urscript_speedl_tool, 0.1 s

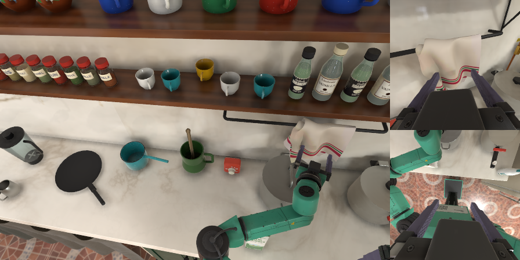R 322 568 72, 0 100 0, 98 0 -19, 80. L 353 768 454, 46 31 83, 88 0 -48, 80. Camera 2076, -8 79 61, 100 10 0

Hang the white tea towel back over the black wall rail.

speedl(in_tool([0.000, 0.000, 0.000, 0.00, 0.00, 0.00]), a=5) # right
rq_move(0) # right
speedl(in_tool([0.007, -0.046, -0.150, 0.01, -0.13, 0.01]), a=5) # left
rq_move(0) # left
